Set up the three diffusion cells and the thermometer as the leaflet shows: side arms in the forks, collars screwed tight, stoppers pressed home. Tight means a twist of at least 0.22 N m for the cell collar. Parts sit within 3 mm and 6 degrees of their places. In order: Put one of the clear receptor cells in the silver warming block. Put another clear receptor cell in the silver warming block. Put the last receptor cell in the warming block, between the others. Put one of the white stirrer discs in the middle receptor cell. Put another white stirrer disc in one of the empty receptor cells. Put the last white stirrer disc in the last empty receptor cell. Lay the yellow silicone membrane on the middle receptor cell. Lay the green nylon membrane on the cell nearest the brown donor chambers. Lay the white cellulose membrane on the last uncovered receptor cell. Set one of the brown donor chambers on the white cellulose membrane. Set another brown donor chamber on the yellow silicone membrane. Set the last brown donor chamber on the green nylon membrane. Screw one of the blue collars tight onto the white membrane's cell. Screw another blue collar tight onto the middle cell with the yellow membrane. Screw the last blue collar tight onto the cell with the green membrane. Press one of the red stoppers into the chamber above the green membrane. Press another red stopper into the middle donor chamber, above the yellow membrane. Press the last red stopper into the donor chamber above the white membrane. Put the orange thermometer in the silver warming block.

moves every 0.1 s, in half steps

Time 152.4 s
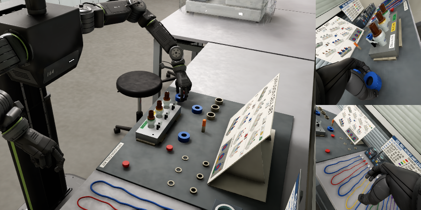C533 R431644400500600500599500484042t513512605i520566605m505567605r492533555l482533550e334612406 L531689567500600500462500592040t512488604i520436605m505436605r492467552l483467547e472603622

L476420466500460500500r500500498l500500498
L474424461501454498500
L473430456498452499500
L471436456499452497500r500499498l500499499
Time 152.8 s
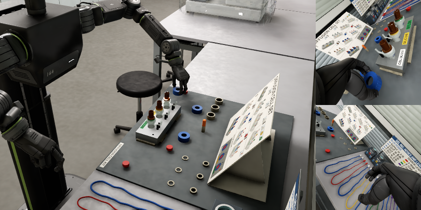C533 R431644400500600500599500484042t513512605i520566605m505567605r492533555l482533550e334612406 L527678562499600501443499582040t512488604i521436605m505436605r492467550l482467545e466601626

L472440454498452499500
L470442453499450497500
L469444451499450497500
L466446447499450497500t502478495r500499499l500499499
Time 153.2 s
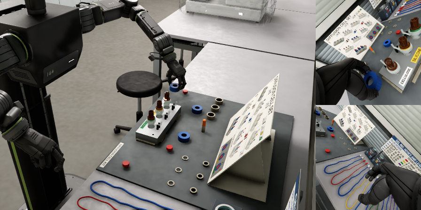C533 R431644400500600500599500484042t513512605i520566605m505567605r492533555l482533550e334612406 L523669555499600501424499565040t512488604i521436605m505436605r492466548l482466544e464601628

L463448442499450497500
L458452438498452499500
L458472438498460499500
L463492444498464499500
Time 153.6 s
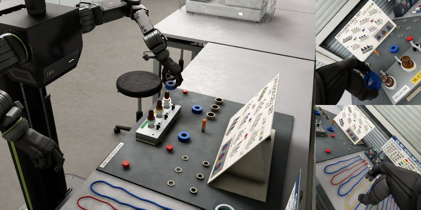C533 R431644400500600500599500484042t513512605i520566605m505567605r492533555l482533550e334612406 L517662546500600501410500544040t512488604i521436605m505436605r492465548l482465543e469599624

L474504461500442500500r499499499
L485504478500414500500e576486431
L491502488500400500500e583466417
L494500494498400499500e586420391
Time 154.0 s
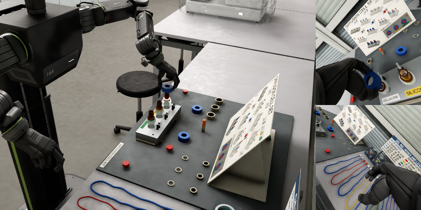C533 R431644400500600500599500484042t513512605i520566605m505567605r492533555l482533550e334612406 L514663541499600500400499510040t512488604i521436605m505436605r491464547l482465543e479598615

L496498499501404498500e581382376
L500496506503396497500e572356347
L504494512505386498500e556362333
L504498512505402498500e537398356
